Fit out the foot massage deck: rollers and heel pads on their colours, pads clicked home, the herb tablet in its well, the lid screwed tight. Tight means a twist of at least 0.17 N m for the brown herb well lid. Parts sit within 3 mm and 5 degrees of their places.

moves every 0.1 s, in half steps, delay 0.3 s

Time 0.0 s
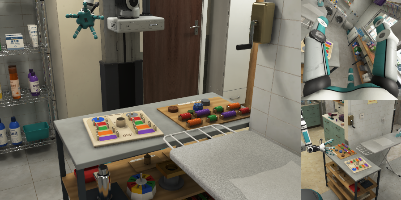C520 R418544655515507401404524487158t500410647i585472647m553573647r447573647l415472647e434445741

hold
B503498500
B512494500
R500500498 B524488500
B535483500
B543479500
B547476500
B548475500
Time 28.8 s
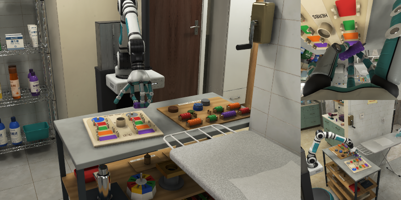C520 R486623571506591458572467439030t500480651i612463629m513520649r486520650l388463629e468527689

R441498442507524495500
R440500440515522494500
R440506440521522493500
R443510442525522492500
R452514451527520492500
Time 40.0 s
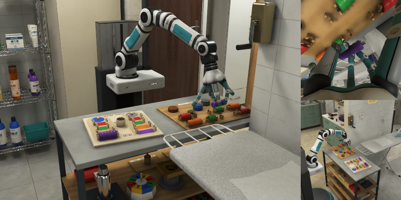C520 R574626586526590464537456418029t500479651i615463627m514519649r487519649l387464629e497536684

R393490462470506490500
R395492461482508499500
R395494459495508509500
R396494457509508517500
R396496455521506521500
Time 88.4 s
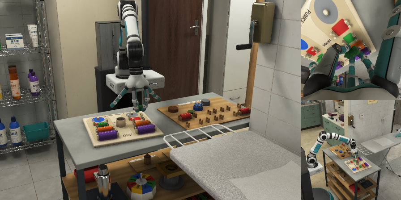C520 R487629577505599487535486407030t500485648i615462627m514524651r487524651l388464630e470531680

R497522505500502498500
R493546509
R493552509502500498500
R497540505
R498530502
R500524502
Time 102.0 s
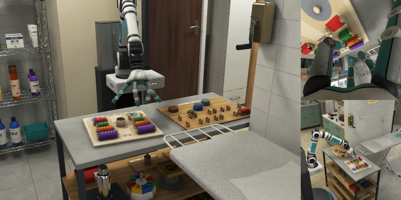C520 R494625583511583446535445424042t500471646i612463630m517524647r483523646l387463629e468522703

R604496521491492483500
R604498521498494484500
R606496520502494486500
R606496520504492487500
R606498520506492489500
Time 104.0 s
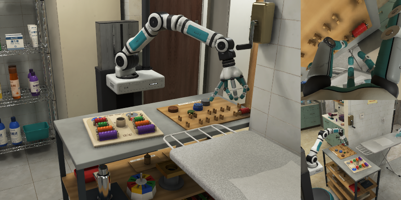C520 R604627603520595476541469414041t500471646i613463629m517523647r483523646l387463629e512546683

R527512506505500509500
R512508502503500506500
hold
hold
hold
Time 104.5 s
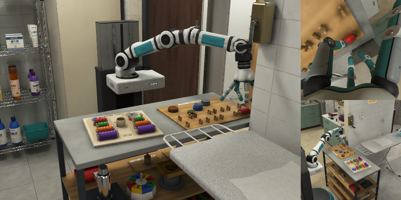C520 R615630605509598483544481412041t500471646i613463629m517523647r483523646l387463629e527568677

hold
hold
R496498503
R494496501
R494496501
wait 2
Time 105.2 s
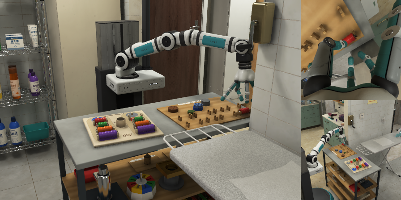C520 R616630605509598483544481412041t500471646i613463629m517523647r483523646l387463629e528570677

R496526503
R497552505
R496558503
R498544502
R498530500
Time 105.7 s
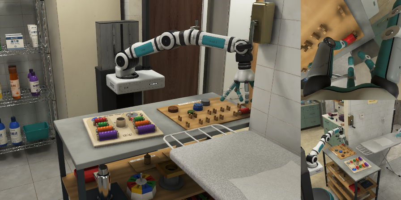C520 R615634605508598483544481412041t500471646i613463629m517523647r483523646l387463629e528570677

R496518503
R496508501
hold
hold
R498496502
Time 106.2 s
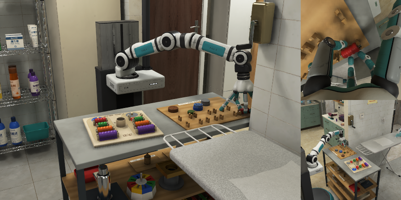C520 R615644605508598483544481412041t500471646i613463629m517523647r483523646l387463629e528570677

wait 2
Rt500505501i502499498m498497500r502497500l498499497
hold
Rt500505501i502499498
Rt500505500i502500497m498497500r502497500l501500501
Rt500505500i502500497m498497500l502501502
Rt500505500m498497500r502497500
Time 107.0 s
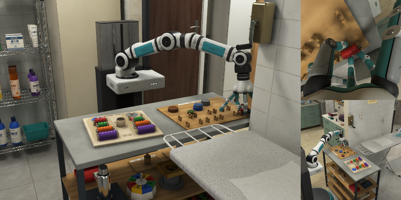C520 R615644605508598483544481412035t500476647i614463628m515521647r485521646l386463627e528571677

Rt500506500i503499497m499497500r502497500l501501501
Ri503499497m499496500r502497500
Rt500506499m499496500r502497500
Rt500506499i502499497
Ri502499497m500496500r501496500
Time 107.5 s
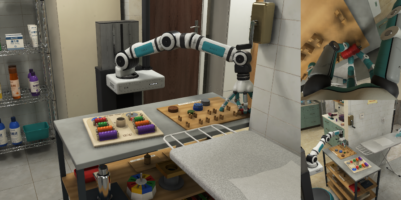C520 R615644605509598483544481412030t500479649i614463628m514520648r486520648l388464629e528571677

Rt500506499i502499498
R498498500
R498490500
R496478501
R494454499500498498500
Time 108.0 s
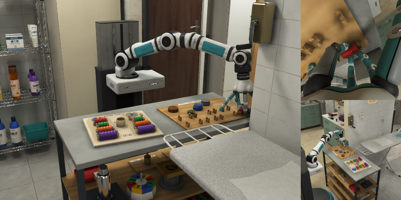C520 R615644605509598483544481412030t500480651i616462625m514520650r486520649l388464629e528571677

R486438498497498494500
R467444499495500491500
R451458497492500487500
R443468496490500485500
R434472494487502484500
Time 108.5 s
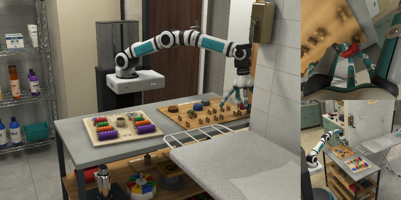C520 R614634605511598482544479413030t500480651i618462624m514520650r486520649l388464629e524562679

R422476492485502482500
R410478493483500480500
R400482493481502479500
R394484492478502477500
R392488492477502479500
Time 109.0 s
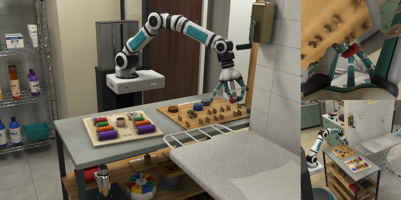C520 R597627603526592470539462416030t500480651i618462624m514520650r486520649l388464629e505539687

R391490490475504484500
R393492490476506487500
R393494490479506493500
R393494490488506502500
R393494488493506509500
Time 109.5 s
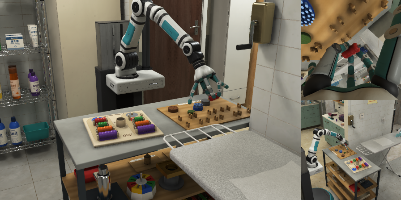C520 R569623600541577451528439426030t500480651i618462624m514520650r486520649l388464629e484525699

R393496486496506511500
R393496488498508512500
R395496488506508515500
R395496486515506520500
R394500484522506523500
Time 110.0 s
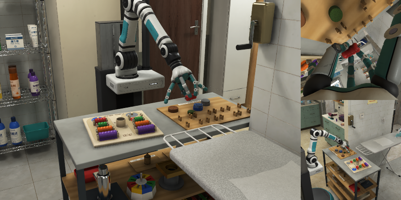C520 R541622596535574442526433431030t500480651i618462624m514520650r486520649l388464629e474521707

R394500484526506522500
R395502486529506520500
R395504486529506518500
R394508484531504516500
R399510485530504514500
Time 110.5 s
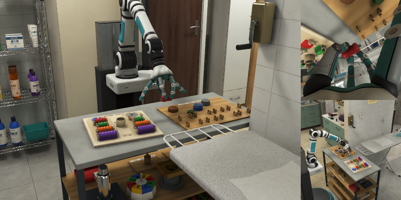C520 R513623593518587454533451420030t500480651i618462624m514520650r486520649l388464629e470521705

R409514487530504510500
R426516489527502508500
R452518493521500505500
R475516498512500502500
R490508501
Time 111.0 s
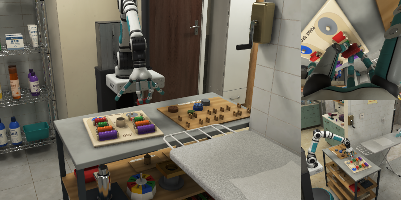C520 R489626590507597477534476409030t500480651i618462624m514520650r486520649l388464629e468524696

hold
hold
hold
hold
R500498500
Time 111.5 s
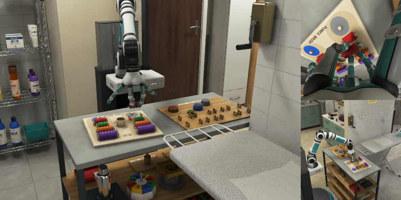C520 R482629589505599487535486407030t500480651i618462624m514520650r486520649l388464629e468526690

hold
R500498502
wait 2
R498522502
R498544502500502498500
R500548500
R498538502
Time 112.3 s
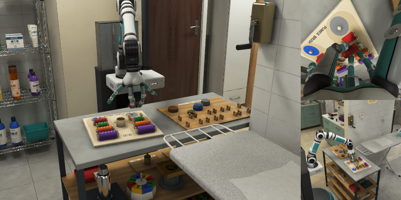C520 R482629589505599487535486407030t500480651i618462624m514520650r486520649l388464629e468527689

R498532502
R498524502
R498516502
R498508502
hold
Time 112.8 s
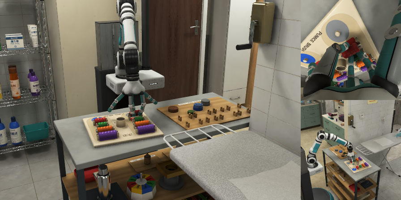C520 R482640589506599487534486407030t500480651i618462624m514520650r486520649l388464629e468528685

R500500502
hold
hold
R498500500t500509497i501500499m500497499r501497499
Rt500503499m500499500r500499500
Rt500499500i500500501m500501500r499500500
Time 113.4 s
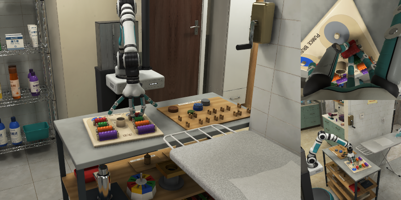C520 R482643589506599487534486407030t500480651i618462624m514520650r486520649l388464629e468529684

R500496500r499500500
R500486500t500499500m501500500r499500500
R498472502t500499500i501500500m501501500r499501500
R498454502t500497499i501500500m502503499r498503499
R498442500t500495498m503503499r497504499
R498440500t500494497i498501503m503503498r497504498
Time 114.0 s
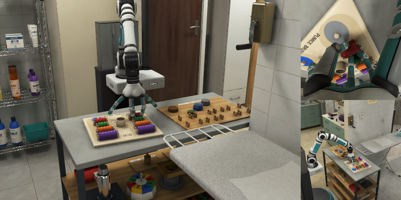C520 R482641589506599487534486407033t500478652i615462626m515521650r486521650l388464629e468528685

R498452500t500494497i497501503m503504498r496505498
R500472502t500497497m502503498r497503498
R500490500i499500501m500501499r499500499
Rt500501499i499500501m499499499
R498498502m498498500r502498500
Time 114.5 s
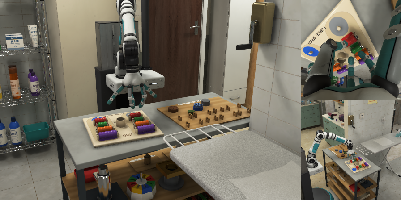C520 R482628589506599487534486407045t500471648i614463628m518525648r482526647l388464629e468526690

hold
Rt500491503i496501504m504506503r496505503l503501504
Rt500471506i487504510m516522505r484522506l512504510
Rt500455504i479507515m528538503r472538503l521506515
Rt500452497i477507514m529540497r471540497l523507514
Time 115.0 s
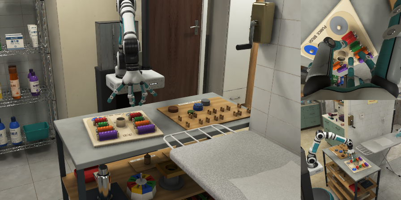C520 R482627589506599487534486407043t500471647i613463629m517524647r482525647l388464629e468526690

Rt500467494i484505508m521528494r480527494
Rt500484495
hold
Rm501502499
Rt500501500i499500500
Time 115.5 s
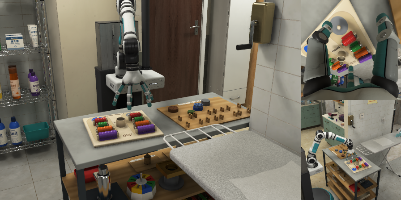C520 R482627589506599487534486407157t500413648i587471646m551570648r450570648l412471646e468526690

R500494502496498501500t500509500i496502500m498497500r502497500l504501500
R503488506488496500500t500512500i493503500m496494500r504495500l507503500
R516482512478494499500t500511500i491503500m494492500r506493500l509503500
R533478519469490499500t500507500i491503500m494492500r506492500l510503500
R553478526465488497500t500505500i490503500m494492500r506492500l510503500
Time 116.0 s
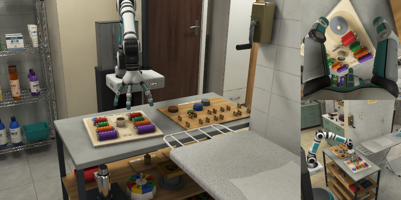C520 R483627589505599485535484408156t500416647i582473647m551570647r449570647l417473647e467525693

R566480533465486495500t500504500i490503500m494492500r506491500l510503500
R572484534465486493500t500504500i490503500m494491500r506491500l510503500
R574490535464486491500t500505500i490503500m494491500r506491500l510503500
R574494535468486489500t500506500i489503500m494491500r506492500l510503500
R574494535472484488500t500507500i489504500m493491500r506491500l510503500
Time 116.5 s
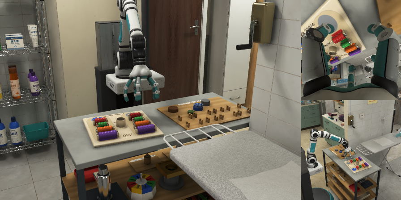C520 R493622593510592461542461418129t500427647i568478647m543559647r458559647l431478647e467521707

R574496533480484491500t500508500i489504500m493491500r506491500l510504500
R575498531493484495500t500508500i489504500m493491500r507491500l511504500
R577498529510484500500t500509500i489503500m493491500r507491500l511504500
R577500531523484507500t500508500i489503500m493491500r507491500l511503500
R577500529530484512500t500509500i495502500m497495500r503495500l507502500
